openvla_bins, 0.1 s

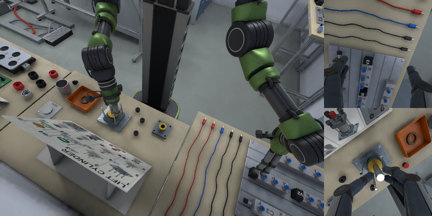R -212 -10 721, -22 40 89, -53 -82 24, 19, tips 0 -18 144, 12 18 146, -12 20 146. L 372 168 646, -11 56 82, 35 -75 55, 126, tips 0 75 145, 12 -74 147, -12 -74 147. Base. Camera 726, 10 -56 -82

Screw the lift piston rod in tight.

128 128 129 133 103 91 55 128 128 128 128 128 128 128 127 128 128 128 128 128 128 128 255 128 128 128 128 128 128 128 128 128 128 128 128
